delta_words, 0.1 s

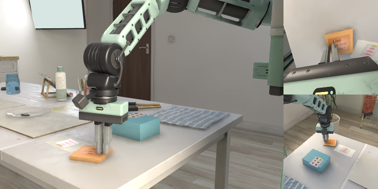R -95 248 650, -3 100 1, -96 -3 28, 8. Camera 270, 0 17 99, 100 0 0

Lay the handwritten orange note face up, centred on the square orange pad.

R up 5 near 1 tipaway 0 open 1
